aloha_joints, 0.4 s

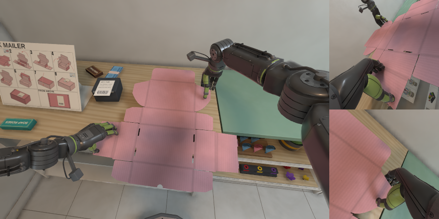R joints 90 9 -105 40 93 -67 32, 645 -110 94, -36 1 -93, 93 0 -36, 52, tips 15 14 124, 21 80 125, 4 81 125, -13 82 122, -27 83 109. L joints 44 86 -86 127 -10 -19 69, 385 281 22, 35 -2 -94, -76 58 -30, 83, tips 14 2 125, 21 -96 125, 4 -97 125, -12 -96 122, -27 -96 107. Torso joints 423. Base. Head 7 48. Camera 98 8 570, 66 8 -74, 12 -99 0
[0.771, 1.501, -1.495, 2.209, -0.172, -0.333, 1.198, 0.87, 0.014, 0.002, 0.125, 0.021, -0.096, 0.125, 0.004, -0.097, 0.125, -0.012, -0.096, 0.122, -0.027, -0.096, 0.107, 1.573, 0.164, -1.825, 0.700, 1.623, -1.165, 0.565, 0.54, 0.015, 0.014, 0.124, 0.021, 0.080, 0.125, 0.004, 0.081, 0.125, -0.013, 0.082, 0.122, -0.027, 0.083, 0.109, 0.423, 0.000, 0.000, 0.000, 0.120, 0.840]

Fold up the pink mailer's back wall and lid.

[0.877, 1.463, -1.571, 2.157, 0.160, -0.320, 0.944, 0.87, 0.023, 0.006, 0.124, 0.021, -0.096, 0.125, 0.005, -0.090, 0.126, -0.012, -0.096, 0.122, -0.028, -0.096, 0.106, 1.570, 0.152, -1.822, 0.700, 1.625, -1.183, 0.575, 0.54, 0.015, 0.014, 0.124, 0.021, 0.080, 0.125, 0.004, 0.081, 0.125, -0.013, 0.081, 0.122, -0.027, 0.083, 0.109, 0.422, 0.000, 0.000, 0.000, 0.120, 0.840]
